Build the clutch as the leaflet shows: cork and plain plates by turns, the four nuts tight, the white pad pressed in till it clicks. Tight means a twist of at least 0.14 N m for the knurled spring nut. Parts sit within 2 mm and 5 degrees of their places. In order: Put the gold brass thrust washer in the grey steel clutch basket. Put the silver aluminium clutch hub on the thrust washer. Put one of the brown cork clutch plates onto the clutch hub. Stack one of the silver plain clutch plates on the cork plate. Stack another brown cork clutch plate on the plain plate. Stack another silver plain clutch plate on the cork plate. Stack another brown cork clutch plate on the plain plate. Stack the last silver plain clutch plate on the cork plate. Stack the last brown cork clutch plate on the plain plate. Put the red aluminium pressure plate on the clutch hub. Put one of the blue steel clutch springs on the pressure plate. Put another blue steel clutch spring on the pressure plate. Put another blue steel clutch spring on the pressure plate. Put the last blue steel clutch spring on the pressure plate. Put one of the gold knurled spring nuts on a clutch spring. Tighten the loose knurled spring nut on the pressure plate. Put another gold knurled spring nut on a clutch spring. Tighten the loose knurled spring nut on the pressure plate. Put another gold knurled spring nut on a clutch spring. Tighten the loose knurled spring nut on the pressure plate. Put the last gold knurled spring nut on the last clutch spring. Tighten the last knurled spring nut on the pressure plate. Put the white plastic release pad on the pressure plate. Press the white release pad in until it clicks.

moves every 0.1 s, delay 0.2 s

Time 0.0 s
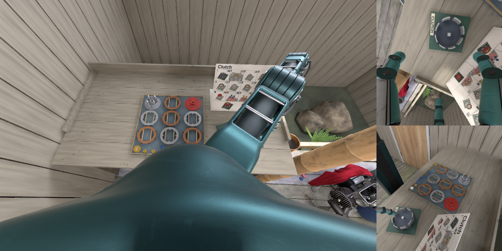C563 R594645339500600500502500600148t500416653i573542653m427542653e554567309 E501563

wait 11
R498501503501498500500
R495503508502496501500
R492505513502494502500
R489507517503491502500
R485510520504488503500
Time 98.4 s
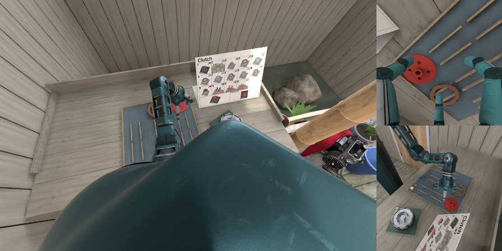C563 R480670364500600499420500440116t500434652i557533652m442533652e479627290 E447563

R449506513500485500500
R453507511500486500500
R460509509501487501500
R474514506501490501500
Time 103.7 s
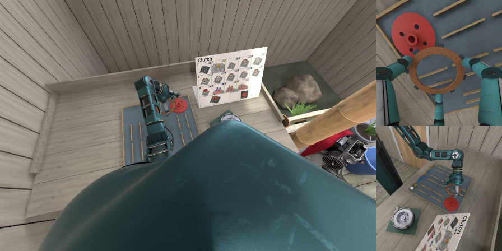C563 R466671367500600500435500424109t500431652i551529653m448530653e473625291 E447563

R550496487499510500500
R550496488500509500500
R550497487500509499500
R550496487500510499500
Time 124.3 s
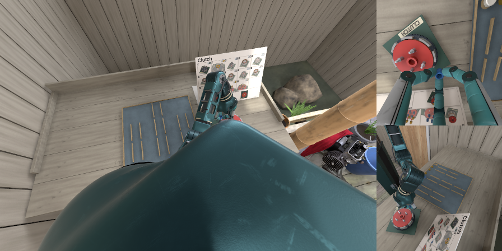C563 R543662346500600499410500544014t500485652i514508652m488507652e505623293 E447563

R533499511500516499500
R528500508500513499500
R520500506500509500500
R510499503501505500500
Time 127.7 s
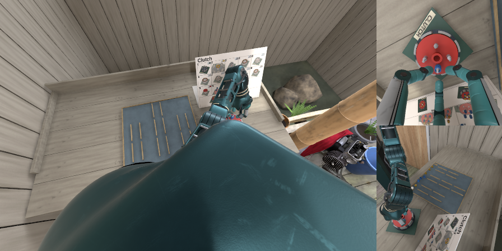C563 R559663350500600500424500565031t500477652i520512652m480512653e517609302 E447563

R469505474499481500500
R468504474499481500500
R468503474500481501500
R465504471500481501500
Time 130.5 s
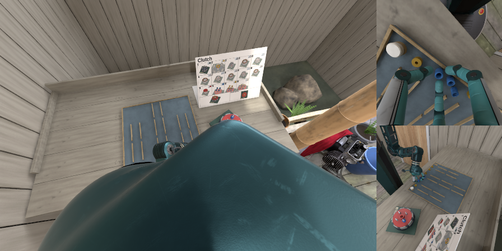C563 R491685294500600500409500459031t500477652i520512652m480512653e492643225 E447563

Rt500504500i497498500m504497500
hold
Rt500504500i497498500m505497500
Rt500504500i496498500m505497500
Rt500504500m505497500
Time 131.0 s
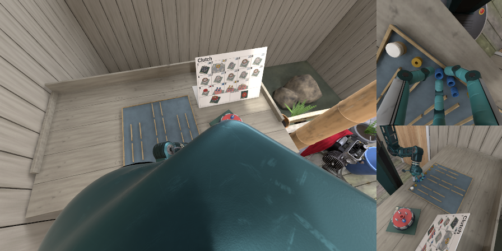C563 R491685294500600500409500459024t500480652i518510652m483510653e492643225 E447563

Rt500504500i496498500m505497500
Rt500505500i496498500m503498499
Rt500501500i499500500
Rt500504498i496498498m506496497
Rt500505497i493496496m509495495
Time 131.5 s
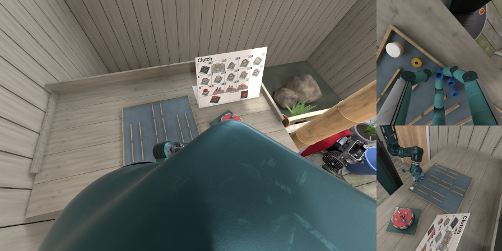C563 R491685294500600500409500459015t500484653i515509653m487507653e492643225 E447563

R500495500i495497497m507496496
R500484500t500504498
R502475501500499500500
R504470503
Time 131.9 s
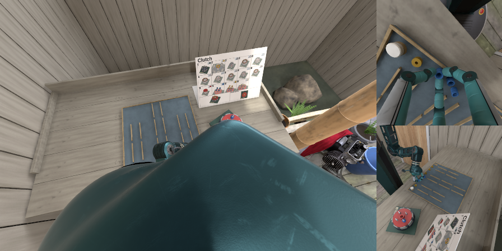C563 R491684294500600500409500459014t500484652i514508652m488507653e492643225 E447563

R512473507
R522482514499499500500
R531489520499498500500
R538492525
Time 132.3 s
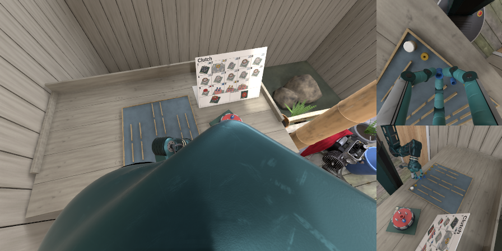C563 R494672296500600501409500459014t500484652i514508652m488507652e490644230 E447563

R543494527500498499500t500505498
R544494527t500506497i494496497m507495496
R543494527501498499500t500507497i493496497m508495496
R543494527501498499500m508495496
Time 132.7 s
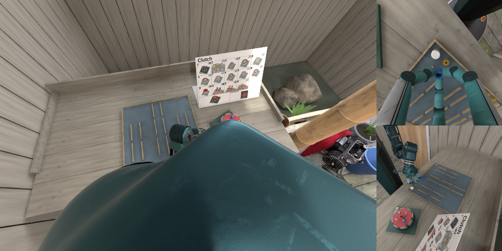C563 R510669305499600499410499456014t500484652i514508652m488507652e488644242 E447563

R543492527t500506497m508495496
R542488527500498499500i493496496
R542488527
R542492527501498500500
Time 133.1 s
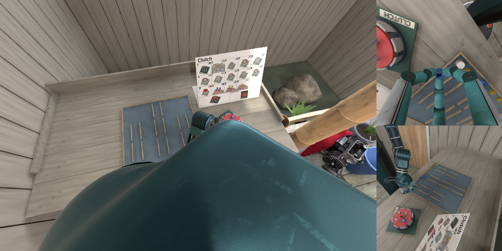C563 R529666317500600499411499454014t500485652i514508652m488507652e494642256 E447563

R542496526501498500500
R541498525501498499500
R535499522
R525500516
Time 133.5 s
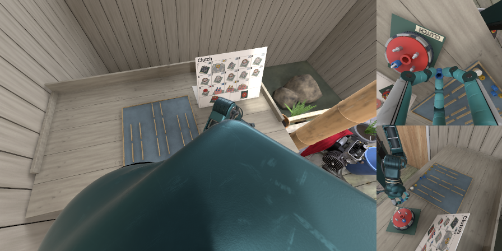C563 R547662329499600499413499451014t500485652i514508652m488507652e505637270 E447563

R514500510
R505500504
Rt500504498i496497498m506496497
R499500499500499500500m505496497
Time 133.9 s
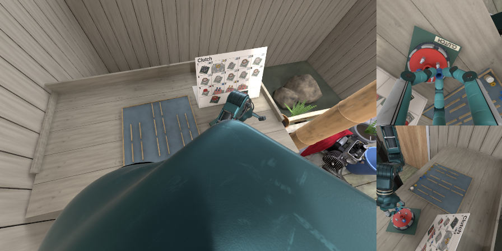C563 R559662336500600500413500450014t500485652i514508652m488507652e511632277 E447563

Ri496497498m505496497
Ri496497498m505496497
R500503500
R499508500
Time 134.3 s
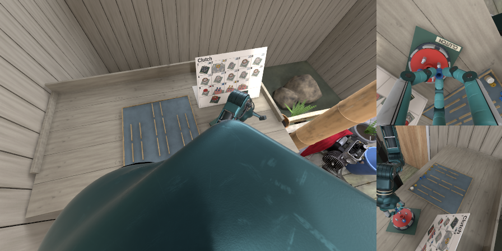C563 R559662336500600500414500449014t500484652i514508652m488507652e512632277 E447563

R499512500
R500513500
R500513500
R500512500
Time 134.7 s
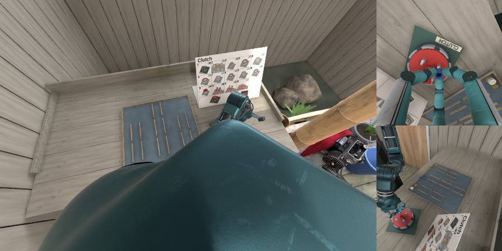C563 R559665336500600500414500450014t500484652i514508652m488507652e511632276 E447563

R500508500
hold
Ri496497498m505496497
Ri496497498m505496497
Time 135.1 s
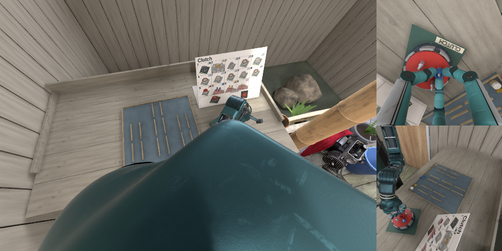C563 R559670336500600500414500449014t500484652i514508652m488507652e510633275 E447563

Ri496497498m505496497
Rt500502499i498498499m503498499
Rt500499500i499500500m500500501
Ri501500500m499500500
Rt500499500i502501500m499501499
Rt500498500i502501500m498501499
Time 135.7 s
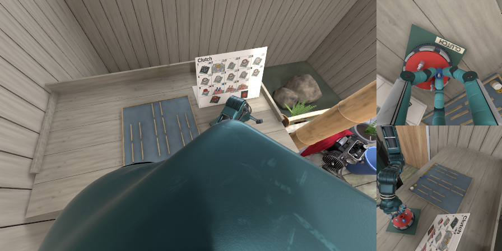C563 R559670336500600500414500450016t500483652i514508652m487507653e510633275 E447563

Rt500497500i503501500m497501500
Rt500497500m495503500
hold
Rt500498500i501501500
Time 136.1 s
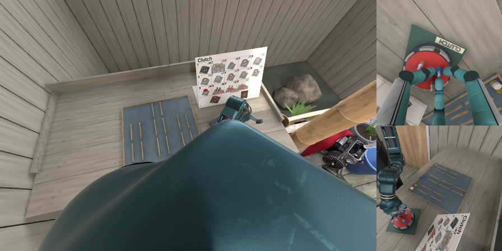C563 R559670336500600500414500450020t500481652i517510652m485509652e510633275 E447563

Rt500499500
R499494500
R499484499
R495479497
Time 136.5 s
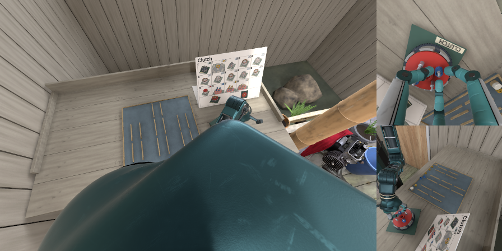C563 R559670336500600500414500450026t500478652i518511652m481511652e510633275 E447563

R488482494
R477490489500499500500
R466498483500498500500
R457504479500497500500
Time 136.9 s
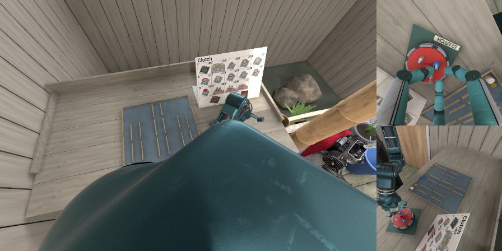C563 R556663335500600500414500450027t500478652i518511652m481511652e510633275 E447563

R453506477499497500500
R453506476499497501500
R453507477500497501500
R453507477
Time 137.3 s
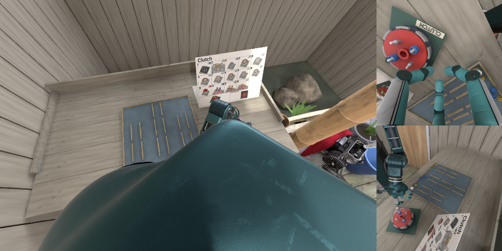C563 R539663327501600500416501446027t500478652i518511652m481511652e500639265 E447563

R453507476499498501500
R452507476499497501500
R452507477499497501500
R453507477500497501500
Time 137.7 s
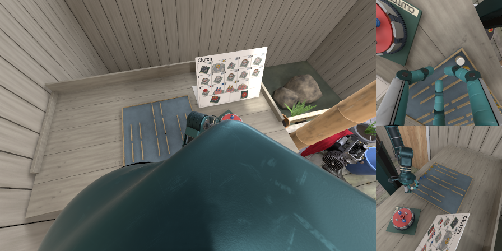C563 R519666316501600500418501443027t500478652i518511652m481511652e491643252 E447563

R453507477500497501500
R453507477499497501500
R452507477499497501500
R455508478
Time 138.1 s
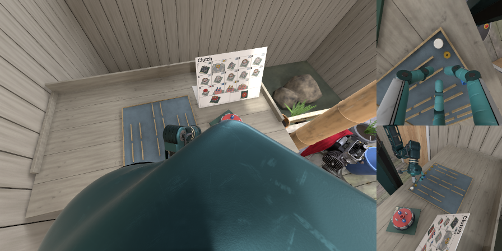C563 R498669306501600501420501439027t500478652i518511652m481511652e488644238 E447563

R460510481500498501500
R470513486499498501500
R482516492
R491514497
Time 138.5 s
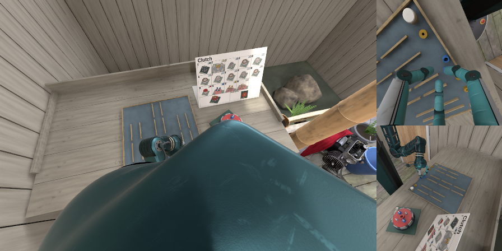C563 R479672297501600501423501437027t500478652i518511652m481511652e491644232 E447563

R497507499500499501500
hold
R500500500500500500500
hold
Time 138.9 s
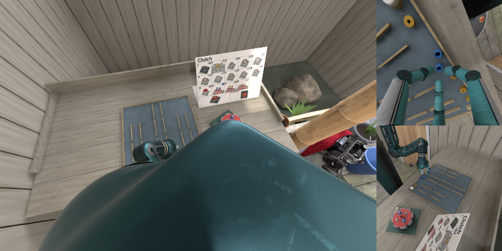C563 R474677294500600500424500436027t500478652i518511652m481511652e493644231 E447563

hold
R500508500
R500515500
R500517500
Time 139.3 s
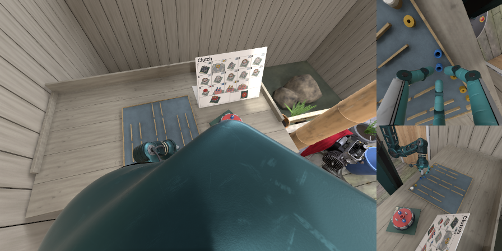C563 R474677294500600500423500436027t500478652i518511652m481511652e493644231 E447563

R500515500
R500509500
hold
hold
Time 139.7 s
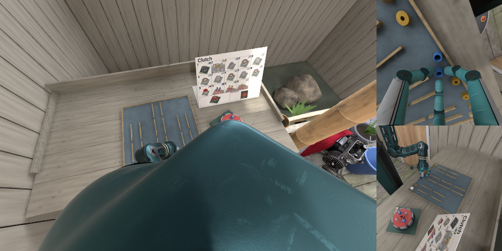C563 R474684294500600500424500436027t500478652i518511652m481511652e494643229 E447563

Rt500502500i498499500m502499500
Rt500505500i497498500m504498500
Ri497498500
Rt500505500i496498500m504498500
Rt500505500i496498500m504498500
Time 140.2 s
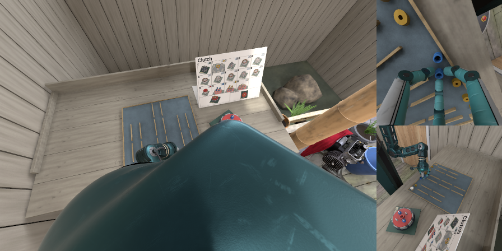C563 R474685294500600500424500436021t500482652i516510652m483510652e494643229 E447563

Rt500505500i496498500m504498500
Rt500501499i499499499m502499499
Rt500504498i495497497m506497497
R500499500t500506496i492495495m509495494
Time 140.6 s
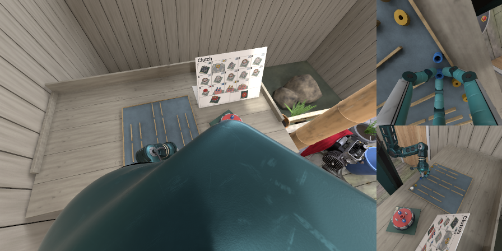C563 R474685294500600500424500436015t500485653i514508653m486508653e494643229 E447563

R500490500m508495495
R501479500
R503471502i493496497
R508470505
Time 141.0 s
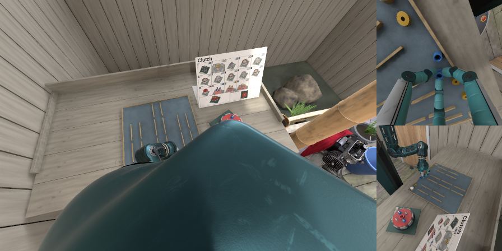C563 R474682294500600500424500436014t500486652i513508652m487508652e494643229 E447563

R519478510500501500500
R530487516
R539493520500501500500
R544495523500502500500
